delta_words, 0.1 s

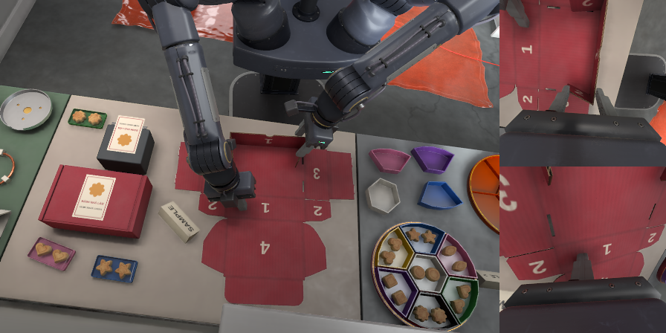R 38 795 263, 34 93 -15, 94 -34 0, 0. L 183 724 411, -21 98 0, 1 0 100, 50. Base. Camera 811, 7 90 42, 100 -7 0

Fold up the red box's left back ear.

R down 5 away 1 tipaway 0 L right 10 up 12 near 23 tipaway 1 ccw 9 tipright 1 close 1 B500500500
